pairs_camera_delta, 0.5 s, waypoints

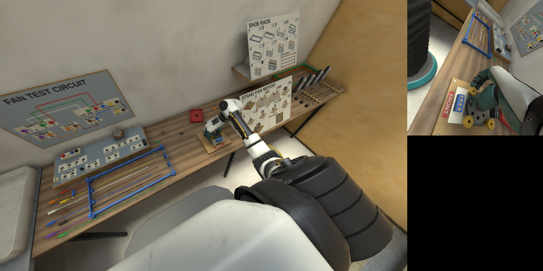R 54 7 798, 1 57 82, -96 24 -15, 23, tips 14 28 124, 24 66 125, 6 66 125, -9 40 61, -21 40 55. Base. Head -29 55. Camera 1553, 0 -57 -82

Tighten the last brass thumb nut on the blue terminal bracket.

position x=-1 y=+0 z=-1 rotation rx=-0.7 ry=-11.5 rz=-15.6 grip=+1 thumb thumb_x=+0 thumb_y=+0 thumb_z=+0 index index_x=+0 index_y=+0 index_z=+0 middle middle_x=+0 middle_y=+0 middle_z=+0 ring ring_x=-1 ring_y=+0 ring_z=+4 little little_x=+0 little_y=+0 little_z=+3 | base forward=+0 left=+0 turn_left=+0.0
